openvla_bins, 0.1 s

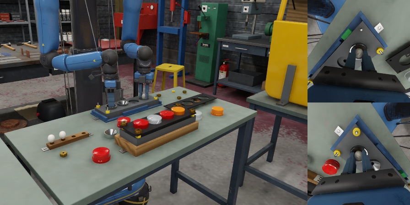R -205 3 1292, -2 94 35, -14 -35 93, 22. L -53 -40 1426, -3 94 35, 98 10 -18, 22. Base. Camera 525, 3 -94 -35

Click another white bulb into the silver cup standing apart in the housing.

128 128 128 128 128 129 94 128 128 128 128 128 128 33 128 128 128
